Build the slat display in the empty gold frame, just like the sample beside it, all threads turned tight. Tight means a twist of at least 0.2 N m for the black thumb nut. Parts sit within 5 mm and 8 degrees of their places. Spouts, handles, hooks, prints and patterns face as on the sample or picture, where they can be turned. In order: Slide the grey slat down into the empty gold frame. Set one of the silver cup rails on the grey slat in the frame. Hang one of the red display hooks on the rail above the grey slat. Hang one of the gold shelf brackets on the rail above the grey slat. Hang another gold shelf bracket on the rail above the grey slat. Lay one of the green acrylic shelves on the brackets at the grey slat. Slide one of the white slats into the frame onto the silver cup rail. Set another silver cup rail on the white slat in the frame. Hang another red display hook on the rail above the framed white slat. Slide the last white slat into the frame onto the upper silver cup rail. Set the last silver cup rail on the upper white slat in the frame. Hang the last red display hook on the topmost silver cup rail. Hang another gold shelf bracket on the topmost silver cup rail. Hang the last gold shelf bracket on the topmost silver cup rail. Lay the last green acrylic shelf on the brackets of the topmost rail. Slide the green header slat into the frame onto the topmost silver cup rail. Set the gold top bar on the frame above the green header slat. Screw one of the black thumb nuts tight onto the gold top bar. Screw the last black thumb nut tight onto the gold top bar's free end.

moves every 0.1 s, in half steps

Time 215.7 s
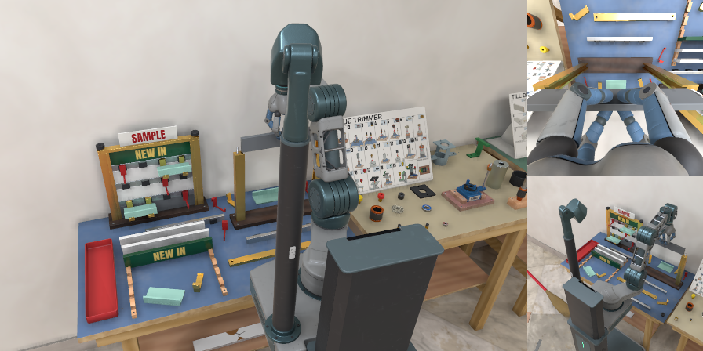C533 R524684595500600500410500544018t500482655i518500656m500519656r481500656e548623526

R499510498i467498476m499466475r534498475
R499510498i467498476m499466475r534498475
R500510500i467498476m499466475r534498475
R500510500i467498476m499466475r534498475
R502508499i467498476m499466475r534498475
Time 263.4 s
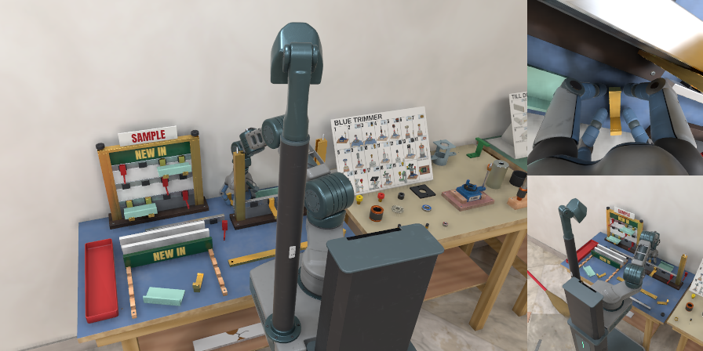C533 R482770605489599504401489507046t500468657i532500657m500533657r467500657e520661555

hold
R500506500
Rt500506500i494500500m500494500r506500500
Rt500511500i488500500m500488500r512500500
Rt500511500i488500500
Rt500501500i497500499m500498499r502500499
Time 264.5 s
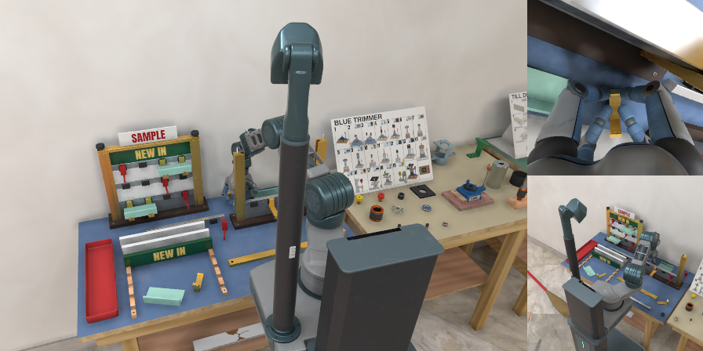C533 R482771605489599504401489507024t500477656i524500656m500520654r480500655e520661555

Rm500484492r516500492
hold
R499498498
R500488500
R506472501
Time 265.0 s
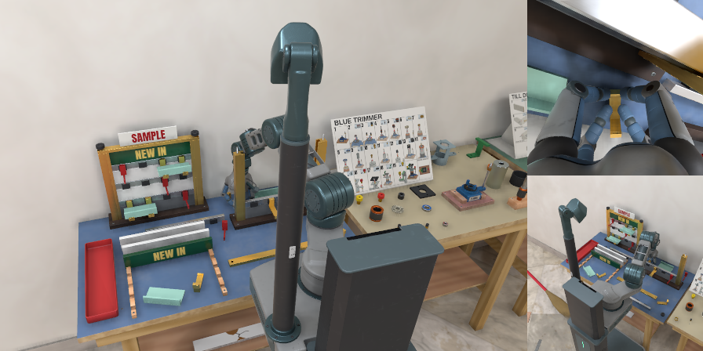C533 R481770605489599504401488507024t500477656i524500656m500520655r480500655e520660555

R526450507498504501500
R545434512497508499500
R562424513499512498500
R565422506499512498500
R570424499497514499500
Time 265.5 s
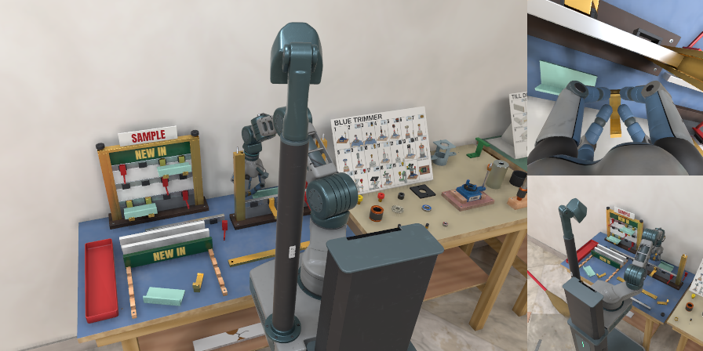C533 R494753607489599504402489515024t500477656i524500656m500520655r480500655e530649552

R573430485497516499500
R572444464496518498500
R567460441498520497500
R554478424498520497500t500511495i481500490m500484491r516500491
R541490411496520498500
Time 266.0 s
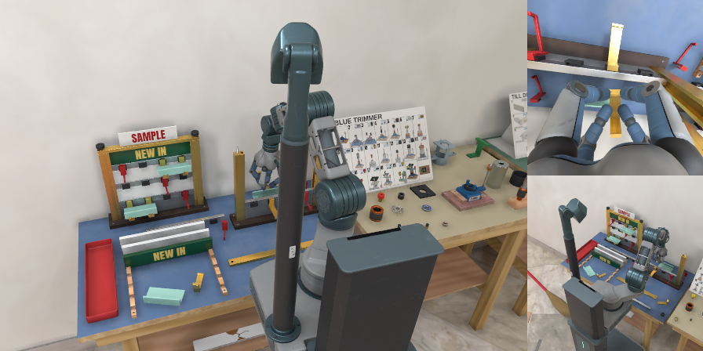C533 R511739596492600505406491531024t500477656i524500656m500520655r480500655e543634540

R518500401497516499500e527464441
R499506401499510498500e515472445
R481518410499508498500
R465532425497506499500
R460540452497504499500
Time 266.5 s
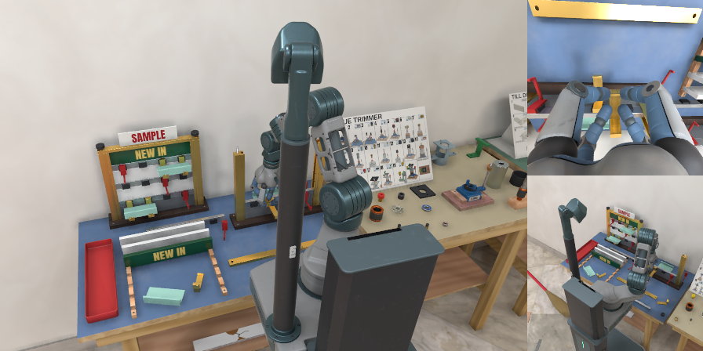C533 R510743572493600504409492541024t500477656i524500656m500520655r480500655e545627528

R466540476499504498500
R476530492500504500500m499483490
R486518500
R494508501
hold
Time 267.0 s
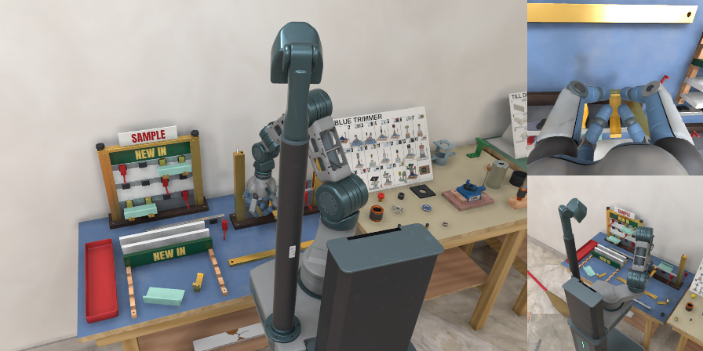C533 R504750569493600504410492543024t500477656i524500656m500520655r480500655e539630530

hold
R500500500
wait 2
Rt500510496i481500491m499483490r517500490
hold
R500500500
R498504501502502499500
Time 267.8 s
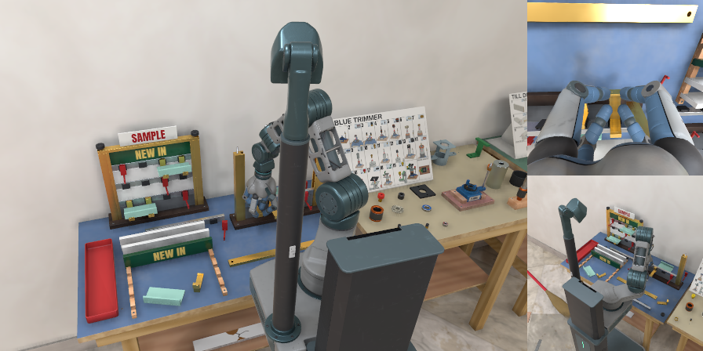C533 R504750569493600504410492544024t500477656i524500656m500520655r480500655e538630530

R499508503504502500500
R498508504
R498508504
R498508504501500502500
R498510501
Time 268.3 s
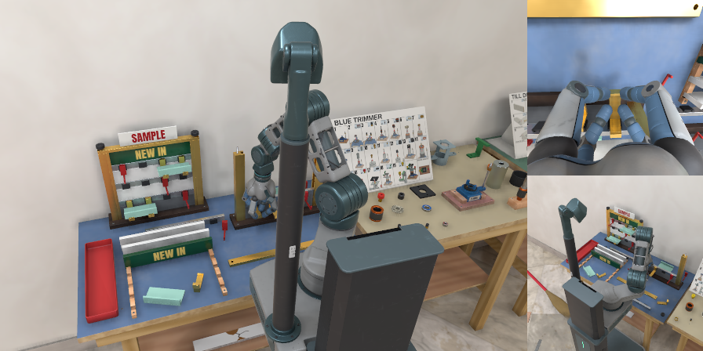C533 R504753570493600507411491544024t500477656i524500656m500520655r480500655e537631531

R500510500503500501500i482500491m499482490
R502512499504500500500m499482490
R502512499506500501500m499482490
R502512499504500502500m499482490
R500510500504500502500m499482490
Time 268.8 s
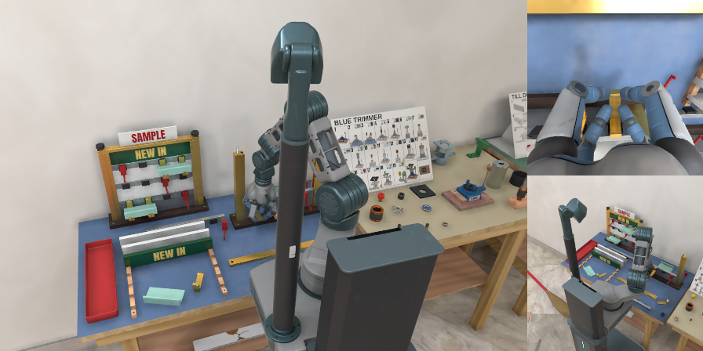C533 R504756569492599510411488544024t500477656i524500656m500520655r480500655e536632532

R498510501m499482490
R500506500503500501500m499482490
Rm499482490
Rm499482490r518499490
Rm499482490
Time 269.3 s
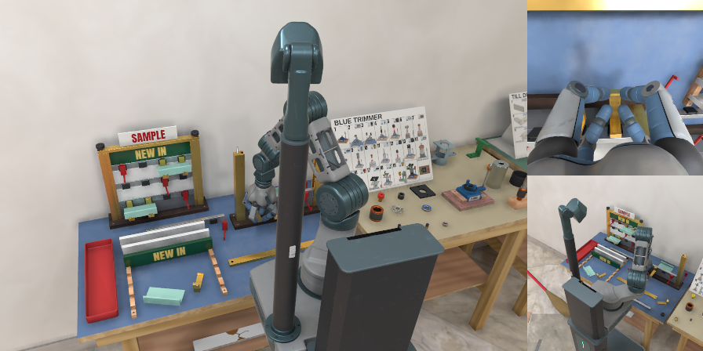C533 R504757570491599512411487544024t500477656i524500656m500520655r480500655e536632532

Rm499482490r518499490
Rm499482490r518499490
Rt500509496i485499493m499485491r515499491
R499500498t500504499i494500498m499493497r507500497
Rt500499500i501500500m500501500r499500500
R501500497t500497500i503500500m500503500r497500500
R502500496t500495499i504500499m500505500r495500500
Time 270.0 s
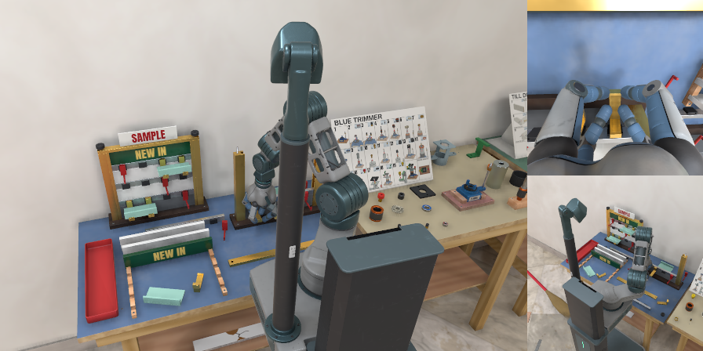C533 R504757569491599512411487544027t500475656i526500657m500520655r479500655e536632532

Rt500494500i506500500m500509501r492500501
R501500497t500493501i507500500m500509502r492500502
Rt500496501i504500501m500507502r493500502
Rt500498501m500505502r495500502
R500498500
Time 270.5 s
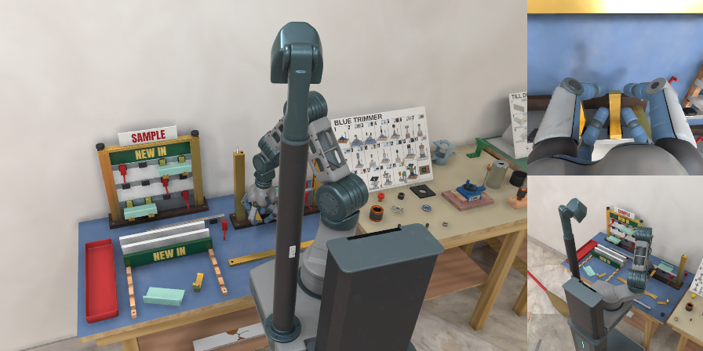C533 R504757569491599512411487544044t500467657i532500657m500531657r469500657e536632531

R502488499r498500501
R505474497
R523458507
R543448523t500503500i497500500m500497500r503500500
R558444544t500510500i490500500m500490500r505500500
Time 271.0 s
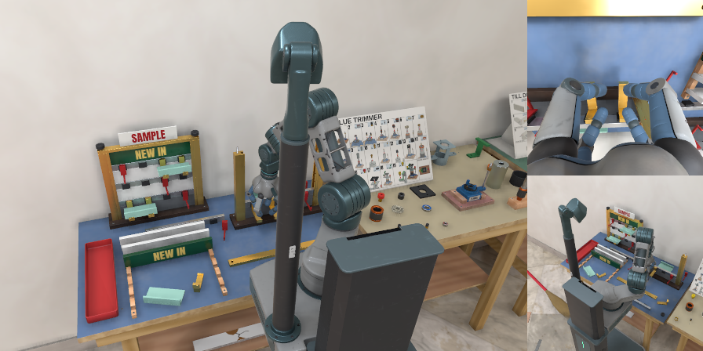C533 R510747572491599512411487543043t500469657i531500657m500531657r469500657e542628528

R562446561t500510500m500495500
R547460579502500499500t500505500i495500500m500495500r505500500
R529478595t500503500i497500500m500497500r505500500
R508500603502500496500m500497500r505500500
R493516606t500503499i495500498m500496498r504500498
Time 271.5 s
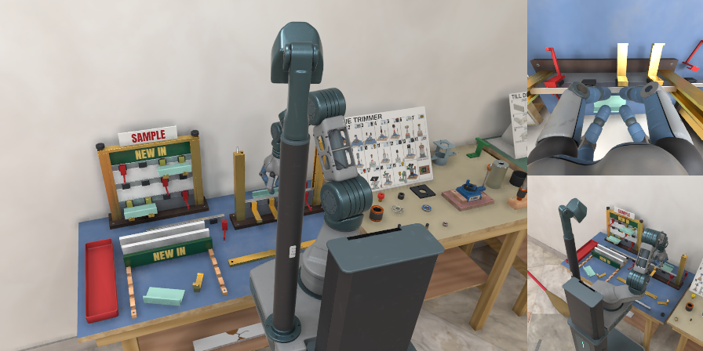C533 R519741595493599513411488543027t500477657i523500657m500523657r476500657e549630534

R483532601503502498500t500501500i499500500m500499500r502500500
R482544596506502499500
R484552591
R485552585
R487548574503500498500
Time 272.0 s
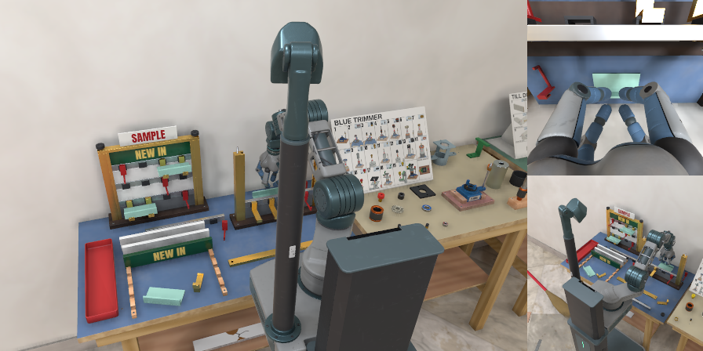C533 R516751618494599514411488544026t500478657i522500657m500523657r478500657e541646552

R489540559
R491526539504502500500
R496516524
R499508513
R499504506
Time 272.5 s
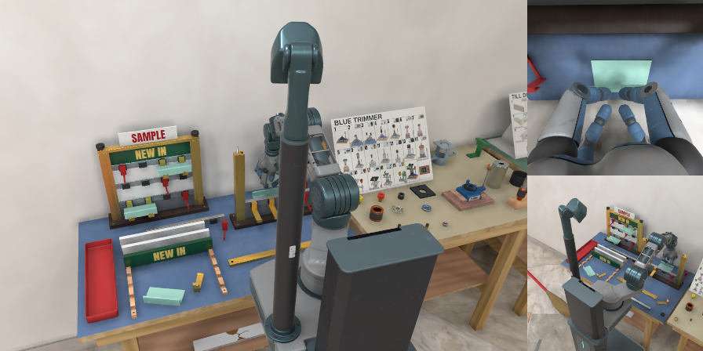C533 R514758627495599516411488544026t500478657i522500657m500523657r478500657e538656559

hold
hold
hold
R498516501
R498530501
R498542501
